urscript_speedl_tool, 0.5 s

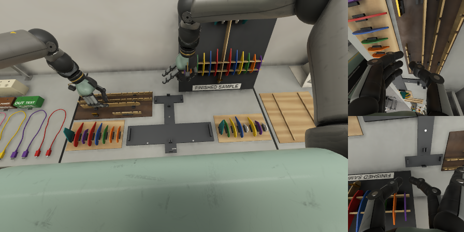R 54 503 455, 0 100 0, -100 0 -6, 12, tips 0 -16 145, 23 101 130, 0 14 146, -23 102 130. L -356 572 363, 29 94 -17, 17 12 98, 12, tips 0 16 145, 23 -14 147, 0 -14 147, -23 -14 147. Base. Camera 685, 0 90 45, 100 0 0

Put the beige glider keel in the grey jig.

speedl(in_tool([0.000, 0.000, 0.000, 0.00, 0.00, 0.00]), a=5) # right
rq_move(230) # right
set_thumb([0.000, 0.000, 0.000]) # right
set_index([0.000, 0.000, 0.000]) # right
set_middle([0.000, 0.000, 0.000]) # right
set_ring([0.000, 0.000, 0.000]) # right
speedl(in_tool([-0.001, 0.044, -0.039, 0.05, 0.31, -0.29]), a=5) # left
rq_move(230) # left
set_thumb([0.000, 0.000, 0.000]) # left
set_index([0.000, 0.000, 0.000]) # left
set_middle([0.000, 0.000, 0.000]) # left
set_ring([0.000, 0.000, 0.000]) # left
set_base([0.000, 0.000, 0.000])
